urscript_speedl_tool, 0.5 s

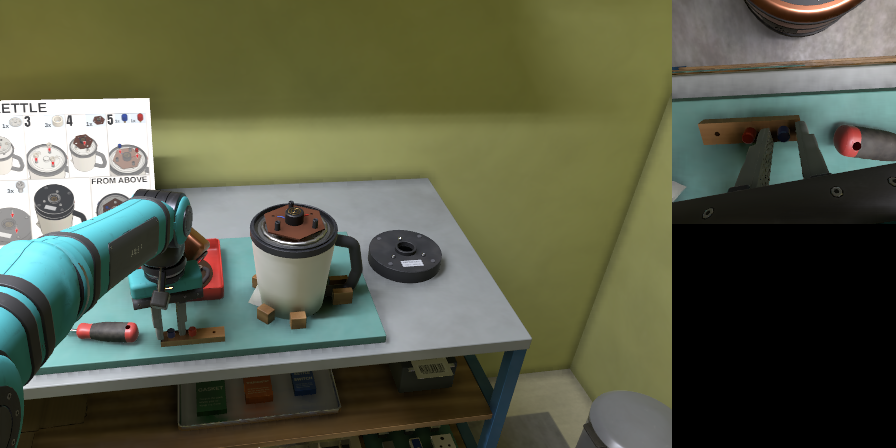R -231 765 826, 0 100 0, -93 0 -37, 26. Base. Camera 811, 4 54 84, 100 -7 0

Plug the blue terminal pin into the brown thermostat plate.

speedl(in_tool([0.000, 0.000, 0.001, 0.00, 0.00, 0.00]), a=5)
rq_move(255)
set_base([0.000, 0.000, 0.000])
